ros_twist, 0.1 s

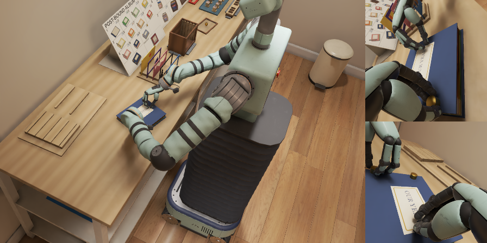R 402 60 38, -5 40 -91, 88 45 15, 2, tips 12 32 104, 20 46 106, 5 47 105. L 394 203 40, 0 0 -100, -39 92 0, 15, tips 13 -24 104, 20 -50 105, 5 -52 105. Base. Camera -69 1115 1322, 17 -62 -76, -91 -40 11

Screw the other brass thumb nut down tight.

right_twist: {linear: {x: 0.000, y: 0.000, z: 0.000}, angular: {x: 0.00, y: 0.00, z: 0.00}}
right_gripper: {position: 0.008}
right_thumb: {thumb_x: 0.000, thumb_y: 0.000, thumb_z: 0.000}
right_index: {index_x: 0.000, index_y: 0.000, index_z: 0.000}
right_middle: {middle_x: 0.000, middle_y: 0.000, middle_z: 0.000}
left_twist: {linear: {x: -0.005, y: 0.000, z: -0.003}, angular: {x: 0.05, y: 0.01, z: -1.87}}
left_gripper: {position: 0.000}
left_thumb: {thumb_x: 0.003, thumb_y: -0.053, thumb_z: -0.009}
left_index: {index_x: 0.000, index_y: 0.000, index_z: 0.000}
left_middle: {middle_x: 0.000, middle_y: 0.030, middle_z: -0.005}
cmd_vel: {linear: {x: 0.000, y: 0.000}, angular: {z: 0.00}}
